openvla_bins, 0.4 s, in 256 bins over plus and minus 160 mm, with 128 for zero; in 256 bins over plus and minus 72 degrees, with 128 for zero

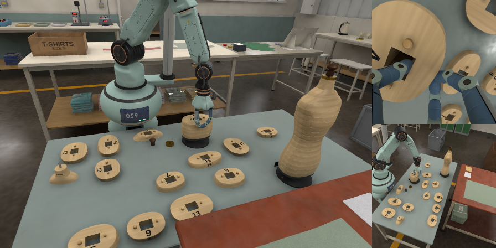R 71 4 1038, -2 89 45, 32 43 -84, 22, tips 0 -43 146, 5 5 145, -5 5 145. Base. Camera 635, 3 -87 -49

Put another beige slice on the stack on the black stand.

127 128 128 128 128 128 81 128 97 133 153 142 144 102 143 143 128 128 128
